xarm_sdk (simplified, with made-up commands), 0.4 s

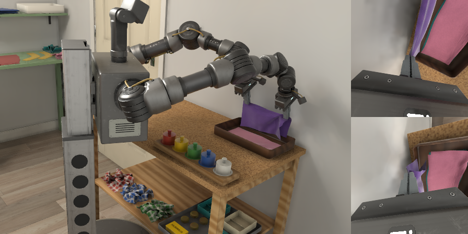R 772 -121 143, 35 24 -91, -80 -42 -42, 2. L 671 60 153, 35 24 -91, -81 -41 -42, 2. Base. Camera -165 -1379 687, 30 88 -36, 95 -30 6
right.set_servo_cartesian([772.0, -120.8, 143.4, -155.1, 2.7, -61.2])
right.set_gripper_position(17)
left.set_servo_cartesian([671.4, 59.7, 153.3, -155.0, 2.7, -61.6])
left.set_gripper_position(14)
base.move(0.0, 0.0, 0.0)

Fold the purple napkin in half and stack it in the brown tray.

right.set_servo_cartesian([772.2, -120.4, 138.7, -155.2, 3.2, -58.5])
right.set_gripper_position(39)
left.set_servo_cartesian([662.4, 55.4, 150.3, -155.0, 3.1, -58.6])
left.set_gripper_position(3)
